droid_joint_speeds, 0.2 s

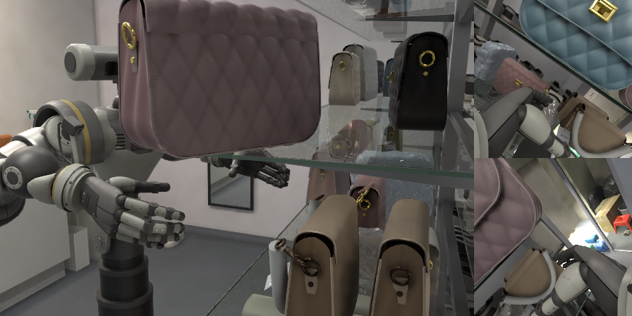R joints 35 73 -13 107 81 -34 92, 610 -336 168, 51 85 -17, 83 -53 -17, 81, tips 13 -10 103, 18 89 104, 3 90 105, -11 90 102, -24 88 86. L joints 98 17 -90 118 -164 97 -6, 574 -83 158, 72 -64 -26, -66 -75 3, 81, tips 13 10 103, 18 -89 104, 3 -90 105, -11 -90 102, -24 -88 86. Torso joints 284. Camera 1035 -716 339, -62 76 -19, 78 63 0

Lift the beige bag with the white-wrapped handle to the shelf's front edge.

[0.26, -0.73, -0.08, -0.87, 0.96, 0.07, -1.77, 0.00, 0.000, 0.000, 0.000, 0.000, 0.000, 0.000, 0.000, 0.000, 0.000, 0.000, 0.000, 0.000, 0.000, 0.000, 0.000, 0.26, -0.79, -0.61, -1.00, 0.00, 0.03, 0.90, 0.00, 0.000, 0.000, 0.000, 0.000, 0.000, 0.000, 0.000, 0.000, 0.000, 0.000, 0.000, 0.000, 0.000, 0.000, 0.000, 0.002]
